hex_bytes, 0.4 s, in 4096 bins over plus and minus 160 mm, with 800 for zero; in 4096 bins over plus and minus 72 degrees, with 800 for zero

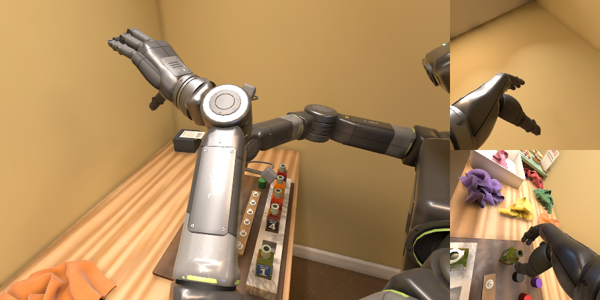R -39 435 373, 0 100 0, -75 0 -66, 49, tips 15 15 124, 24 78 125, 7 79 125, -10 41 66, -22 39 59. L -161 87 449, -74 34 58, 27 94 -21, 96, tips 15 12 123, 21 -106 124, 4 -106 125, -13 -107 122, -28 -104 102. Camera 574, -1 49 87, 100 2 0

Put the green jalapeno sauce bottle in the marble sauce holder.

7F880D9DA7F17FF7EA7CA8008008008008008008008008008008008008008008007FC8007FD800800800000800800800800800800800800800800800800800800800
